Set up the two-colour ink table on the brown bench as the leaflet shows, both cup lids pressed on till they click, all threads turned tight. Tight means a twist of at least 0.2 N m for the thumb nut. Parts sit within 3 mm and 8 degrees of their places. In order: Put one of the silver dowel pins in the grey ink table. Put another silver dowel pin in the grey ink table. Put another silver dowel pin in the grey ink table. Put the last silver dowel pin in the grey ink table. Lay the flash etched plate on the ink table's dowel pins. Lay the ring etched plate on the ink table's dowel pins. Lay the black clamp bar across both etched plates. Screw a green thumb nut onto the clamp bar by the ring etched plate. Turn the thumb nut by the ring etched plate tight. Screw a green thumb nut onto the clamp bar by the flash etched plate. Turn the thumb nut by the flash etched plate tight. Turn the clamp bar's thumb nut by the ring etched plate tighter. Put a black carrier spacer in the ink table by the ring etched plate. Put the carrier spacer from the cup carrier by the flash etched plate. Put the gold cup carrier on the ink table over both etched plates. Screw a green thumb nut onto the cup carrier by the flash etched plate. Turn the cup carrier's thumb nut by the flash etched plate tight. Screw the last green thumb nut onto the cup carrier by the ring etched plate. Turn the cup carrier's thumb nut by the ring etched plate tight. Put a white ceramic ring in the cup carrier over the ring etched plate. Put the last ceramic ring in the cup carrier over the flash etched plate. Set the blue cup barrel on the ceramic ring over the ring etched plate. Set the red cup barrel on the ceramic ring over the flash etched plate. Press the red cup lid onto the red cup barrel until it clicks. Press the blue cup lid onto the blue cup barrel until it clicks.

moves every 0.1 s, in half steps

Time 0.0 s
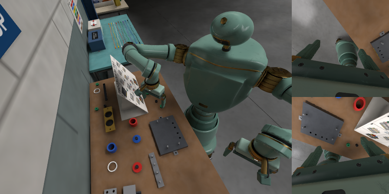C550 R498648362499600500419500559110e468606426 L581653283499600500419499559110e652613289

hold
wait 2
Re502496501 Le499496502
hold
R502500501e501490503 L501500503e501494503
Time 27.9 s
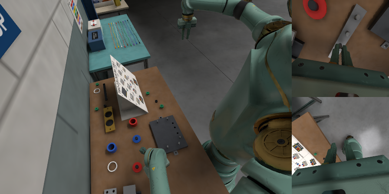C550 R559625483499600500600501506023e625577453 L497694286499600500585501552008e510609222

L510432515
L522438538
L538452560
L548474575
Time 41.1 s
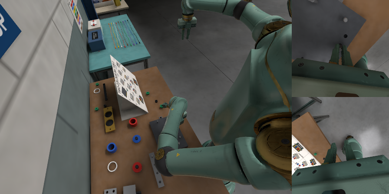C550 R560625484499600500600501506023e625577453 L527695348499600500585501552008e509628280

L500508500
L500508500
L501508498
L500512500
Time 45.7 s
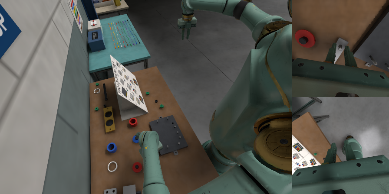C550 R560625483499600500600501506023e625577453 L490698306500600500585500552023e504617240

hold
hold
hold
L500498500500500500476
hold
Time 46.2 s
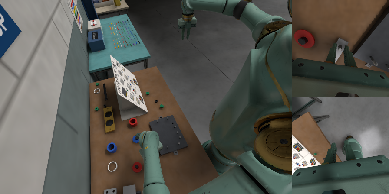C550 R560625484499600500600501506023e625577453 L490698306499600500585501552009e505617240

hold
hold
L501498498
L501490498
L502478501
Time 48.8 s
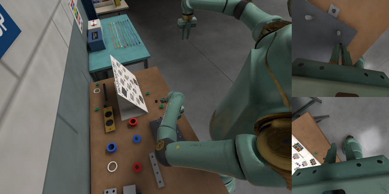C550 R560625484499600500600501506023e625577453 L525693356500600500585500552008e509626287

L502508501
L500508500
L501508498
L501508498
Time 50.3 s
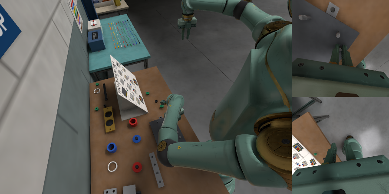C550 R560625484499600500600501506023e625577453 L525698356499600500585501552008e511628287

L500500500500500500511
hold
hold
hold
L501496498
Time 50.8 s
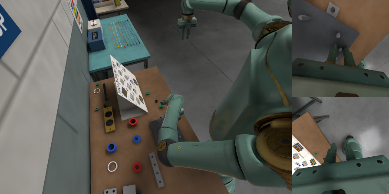C550 R560625484499600500600501506023e625577453 L525698356499600500585501552019e511628287

L501486498
L497472496
L481462480500502500500
L464462457498506499500
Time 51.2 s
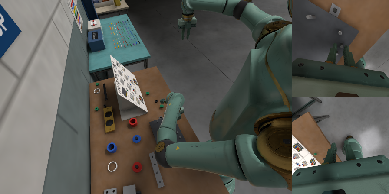C550 R560625484499600500600501506023e625577453 L523692354499600500586501551019e508626285

L448472437498508499500
L437484424500508500500
L436492418500510500500
L434494417498510499500
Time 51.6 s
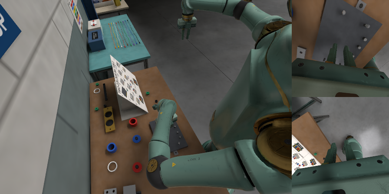C550 R559625483499600500600501506023e625577453 L511688338499600500589500546019e502621268

L433496419498508499500
L431496418500508500500
L432496416499510502500
L434496417499510502500
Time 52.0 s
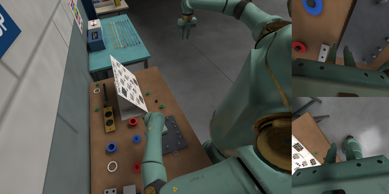C550 R559625484499600500600501506023e625577453 L496687320499600500592501539019e500615250

L436496418500508500500
L436496418500508500500
L434496417498510499500
L431494418498510499500
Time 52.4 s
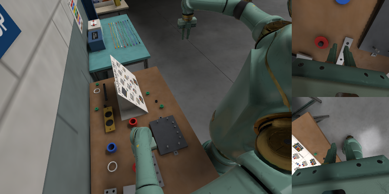C550 R560625484499600500600501506023e625577453 L481686302500600500595500532019e502610237

L433494419500508500500
L434496417499508502500
L434496417499510502500
L433494419500510500500
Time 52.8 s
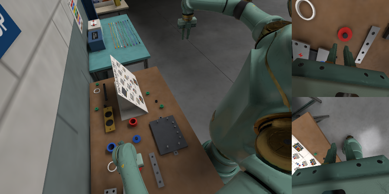C550 R560625483499600500600501506023e625577453 L467685284499600500597501526019e504605228

L432494416500510500500
L434496417500508500500
L436496418500508500500
L435496420499510502500
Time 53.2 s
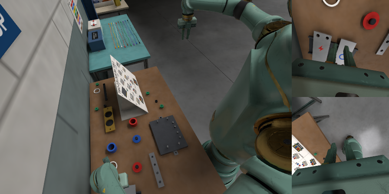C550 R560625483499600500600501506023e625577453 L452684266500600500598500519019e505603225

L440502427499508502500
L450508438499506502500
L466512458499506502500
L481516476
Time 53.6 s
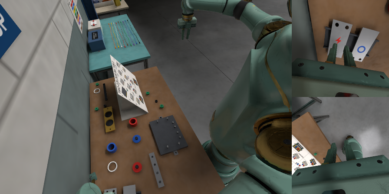C550 R559625483499600500600501506023e625577453 L442685253500600500599500515019e504604228

L493512492499502502500
hold
L500500500
hold
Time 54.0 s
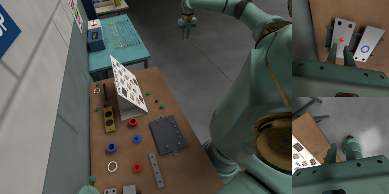C550 R560625484499600500600501506023e625577453 L440687251499600500599501513019e504605229

L500500500500500500540
L502510501500500500540
L502520501500500500532
L502524501
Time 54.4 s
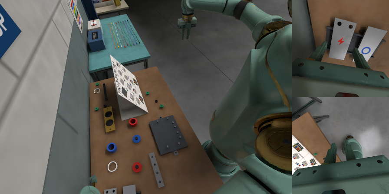C550 R560625483499600500600501506023e625577453 L440690252500600500599501513072e503606230

L500524500
L500524500502500501500
L502524501
L503522499
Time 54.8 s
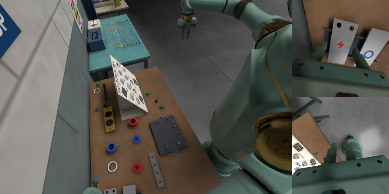C550 R559625483499600500600501506023e625577453 L440695252499600501599501513072e503609233

L501520498
L500512500
hold
hold
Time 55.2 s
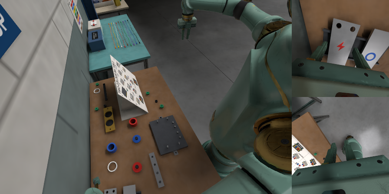C550 R559625484499600500600501506023e625577453 L440698252499600500599501513072e503611235

L501500498500500500460
L501500498500500500460
L502500501500500500460
L502500501500500500490
L502498501500502500490
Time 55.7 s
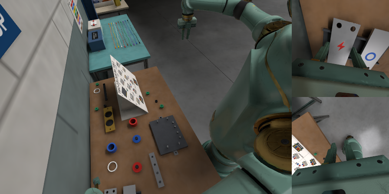C550 R559625483499600500600501506023e625577453 L440698252499600500599501513059e503611235

L503482504500506500490
L509464509500512500500
L525450525500520500500
L545446543500528500500
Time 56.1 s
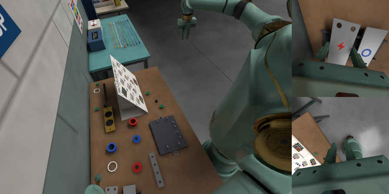C550 R559625483499600500600501506023e625577453 L443692254499600500600501504060e505608229

L562456562500532500500
L570472571501534498500e509482475
L576484577501536498500e504490489
L575488579503536499500e502498497
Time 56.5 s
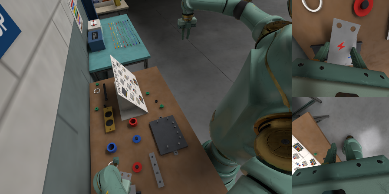C550 R559625483499600500600501506023e625577453 L457686269499600500598501478060e507604223

L576490577503536499500e497504505
L576488577500536500500
L577488580500536500500
L578488578501536498500
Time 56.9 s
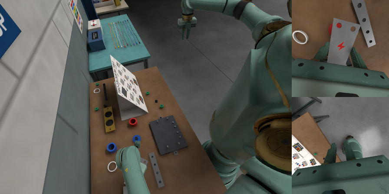C550 R559625483499600500600501506023e625577453 L474684286498600500588501452060e506605226

L576488577501536498500
L574490576500536500500
L574490576500534500500
L574488576500534500500
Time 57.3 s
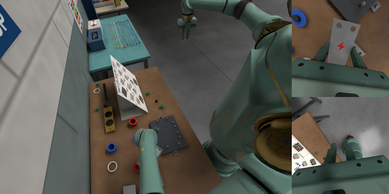C550 R559625483499600500600501506023e625577453 L488683301499600500574501433060e503610234

L576488577500536500500
L576490577501536498500
L576494577501534498500
L575500574501534498500
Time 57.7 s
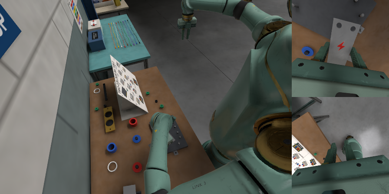C550 R559625484499600500600501506023e625577453 L505682318499600500553500415060e501616249

L563518563502532501500
L549536548502528501500
L529538525500520500500
L511530509501514498500
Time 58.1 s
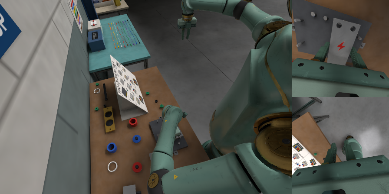C550 R560625484499600500600501506023e625577453 L517688331499600500531500405060e503623261

L502518501
hold
hold
hold
L501498498499500502500
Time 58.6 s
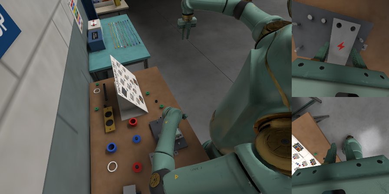C550 R559625484499600500600501506023e625577453 L518691331500600501528501404060e504624261

L499502497
L499506497
L501508498
L501506498
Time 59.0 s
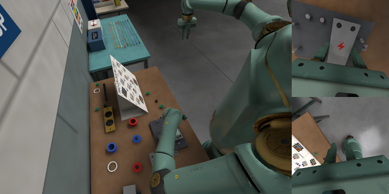C550 R559625484499600500600501506023e625577453 L518693331499600500528500404060e504625261

L500506500
L500506500
L500506500
L501506498
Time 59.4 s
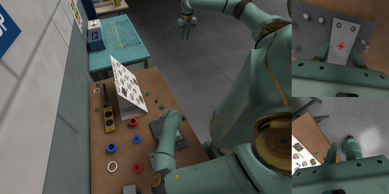C550 R559625484499600500600501506023e625577453 L517695331499600500528500404060e505625261

L503506499
L503504499
L500504500
L500504500
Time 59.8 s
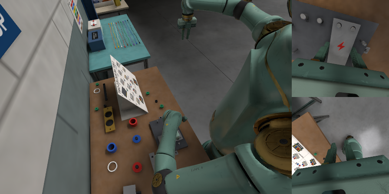C550 R559625484499600500600501506023e625577453 L517697330499600500528500404060e506626261

hold
hold
L500496500
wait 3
L501500498500500500510
L501500498500500500506
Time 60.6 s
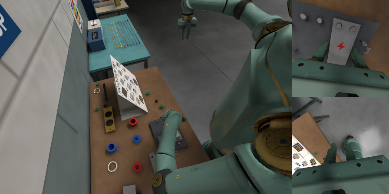C550 R560625484499600500600501506023e625577453 L517697331499600500528500404070e506626261

hold
hold
hold
L500494500
L500488500
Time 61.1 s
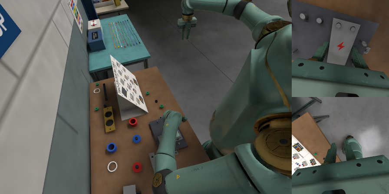C550 R560625484499600500600501506023e625577453 L518697330499600500528500404066e506626261

L500478500
L500468500
L500468500
L501474498
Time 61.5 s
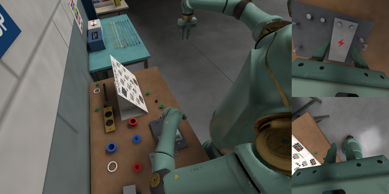C550 R560625484499600500600501506023e625577453 L517691331499600500528501404066e504624261

L487474482500490500500
L471470458500476500500
L459476443498468499500
L452486434498464499500
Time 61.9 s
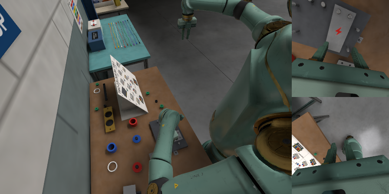C550 R560625484499600500600501506023e625577453 L512685323499600500543500410066e502619253

L451494432500464500500
L452498430500464500500
L452498430500464500500
L450498429500464500500
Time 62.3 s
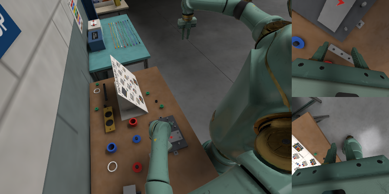C550 R560625484499600500600501506023e625577453 L501684308499600500566501425066e503613237

L449498431500464500500
L449498431498464499500
L451498432500464500500
L451498432500464500500
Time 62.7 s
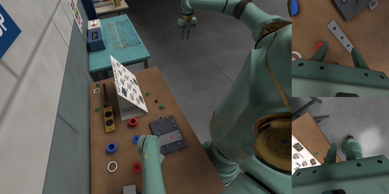C550 R560625484499600500600501506023e625577453 L490684293499600500584501446066e506607226

L450498429499464502500
L450498429500464500500
L451498432500464500500
L451498432500464500500
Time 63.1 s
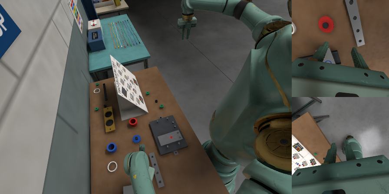C550 R560625483499600500600501506023e625577453 L480684279499600500595501468066e510601218

L451498432500464500500
L451498432499464502500
L453502433499466502500
L455508436500468500500
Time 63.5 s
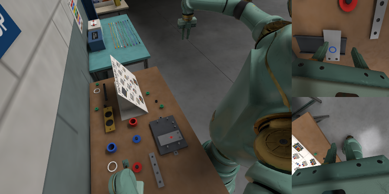C550 R560625483499600500600501506023e625577453 L468684262499600500600501498066e512598213

L467514452500474500500
L480518470500482500500
L491512488499490502500
L497504496
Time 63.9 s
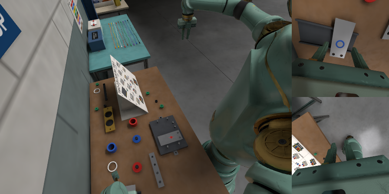C550 R559625483499600500600501506023e625577453 L463687255500600501599500513066e513599214

hold
hold
L502510501500500500506
L502522501
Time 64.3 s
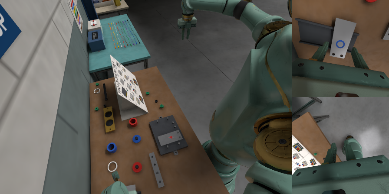C550 R560625483499600500600501506023e625577453 L463687255499600500599501514066e513599214

L502526501
L503526499
L503526499
L502524501
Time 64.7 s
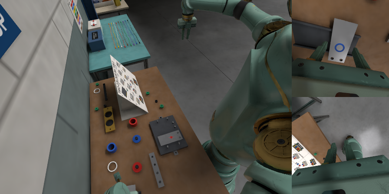C550 R559625483499600500600501506023e625577453 L463693255499600500599501514072e512602216

L501522498500500500500
L502520501
L502510501
hold
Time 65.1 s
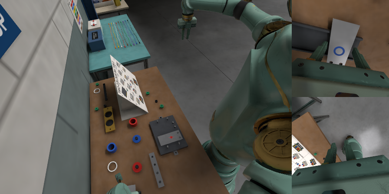C550 R559625483499600500600501506023e625577453 L463698255499600500599501514072e512605217

hold
hold
L500500500500500500460
L500500500500500500460
L500500500500500500460
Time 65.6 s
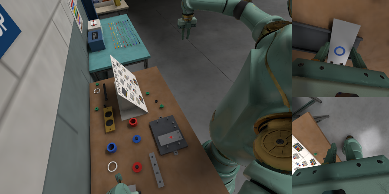C550 R560625483499600500600501506023e625577453 L463698255499600500599501514059e512605217

L501500498500500500490
L501494498500500500490
L500484500500500500490
L502468508500492500500
L512452523500480500500
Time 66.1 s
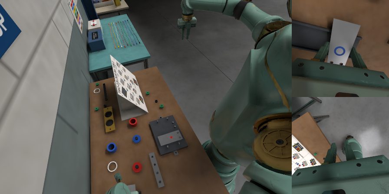C550 R559625483499600500600501506023e625577453 L464695255499600500599501516059e512603216

L525448546500468500500
L538460572500460500500
L546478590500456500500
L549488594502454501500
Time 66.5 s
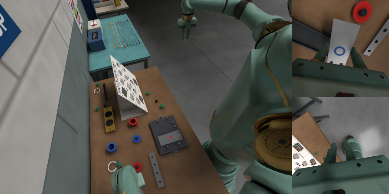C550 R559625483499600500600501506023e625577453 L471687269499600499590501544060e511602217

L549490594503454499500
L550492594501454498500e477524545
L550494592500456500500e476524551
L549494594502454501500e478526556
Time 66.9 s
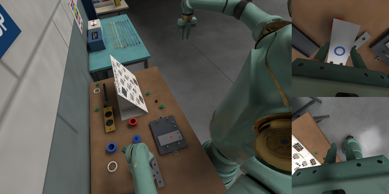C550 R559625483499600500600501506023e625577453 L482686290499600499570501572060e506607227

L551494593503454499500e480528560
L550492594503454499500e481528567
L550492592500454500500e482526573
L550492592500454500500e484526578
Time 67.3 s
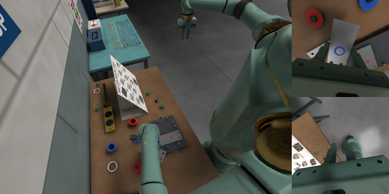C550 R559625483499600500600501506023e625577453 L491686308499600500544500590060e502614241

L550492592502454501500e489524581
L551492593503454499500
L550492592503454499500
L550496592500454500500
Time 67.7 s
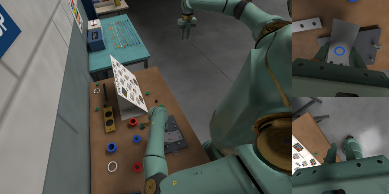C550 R559625484499600500600501506023e625577453 L503685331500600500506500600060e501619260

L546502585500458500500
L540514573502464501500
L529522551502470501500
L516524525503478499500
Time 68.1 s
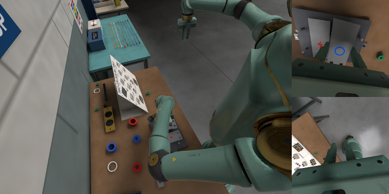C550 R559625484499600500600501506023e625577453 L511688346499600500480500598060e504623276

L507518508503488499500
L502506501
hold
L501496498500500500500
hold
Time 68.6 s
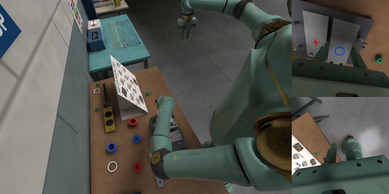C550 R559625484499600500600501506023e625577453 L512691348500600501473499596060e505624277

L501498498
L501502498
L501506498498498499500
L501506498
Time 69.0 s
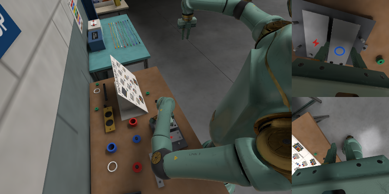C550 R559625484499600500600501506023e625577453 L512693348500600500472500596060e506625277

L500506500
L500506500
L500506500
L501504498
